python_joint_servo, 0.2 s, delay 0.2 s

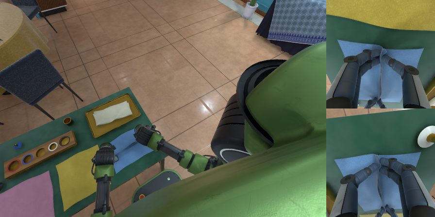R joints -28 -15 104 -22 -55 -144, 396 -89 15, -1 0 -100, -100 1 1, 1, tips 0 -14 143, 12 6 144, -12 3 144. L joints -24 -16 105 -18 -53 -151, 398 111 15, -1 0 -100, 100 -1 -1, 2, tips 0 11 143, 12 -9 144, -12 -7 145. Torso joints 713. Base. Head -32 60. Camera 86 -35 902, 42 -27 -87, -53 -85 0
right.servo_j([-0.492, -0.262, 1.813, -0.382, -0.962, -2.513])
right.gripper.move(0.001)
right.move_thumb(0.000, -0.014, 0.143)
right.move_index(0.012, 0.006, 0.144)
right.move_middle(-0.012, 0.003, 0.144)
left.servo_j([-0.412, -0.280, 1.829, -0.314, -0.931, -2.635])
left.gripper.move(0.002)
left.move_thumb(0.000, 0.011, 0.143)
left.move_index(0.012, -0.009, 0.144)
left.move_middle(-0.012, -0.007, 0.145)
torso.move(0.713)
base.move(0.000, 0.000, 0.000)
head.move(-0.559, 1.047)

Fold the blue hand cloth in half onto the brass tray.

right.servo_j([-0.490, -0.260, 1.810, -0.381, -0.964, -2.515])
right.gripper.move(0.009)
right.move_thumb(0.000, -0.018, 0.145)
right.move_index(0.012, 0.009, 0.146)
right.move_middle(-0.012, 0.005, 0.146)
left.servo_j([-0.411, -0.280, 1.825, -0.313, -0.929, -2.635])
left.gripper.move(0.009)
left.move_thumb(0.000, 0.016, 0.145)
left.move_index(0.012, -0.011, 0.146)
left.move_middle(-0.012, -0.009, 0.146)
head.move(-0.557, 1.047)
